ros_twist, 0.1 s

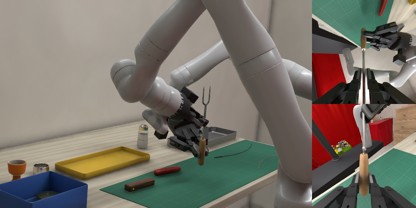R 419 21 97, -76 51 -40, 62 74 -25, 18. L 392 104 207, -21 -89 -40, 86 -36 35, 13. Camera -153 1389 501, 46 -87 -18, -87 -48 7

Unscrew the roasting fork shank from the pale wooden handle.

right_twist: {linear: {x: 0.000, y: -0.001, z: 0.000}, angular: {x: 0.00, y: 0.00, z: 0.00}}
right_gripper: {position: 0.000}
left_twist: {linear: {x: 0.023, y: -0.015, z: 0.018}, angular: {x: 0.31, y: -0.70, z: -1.46}}
left_gripper: {position: 0.013}
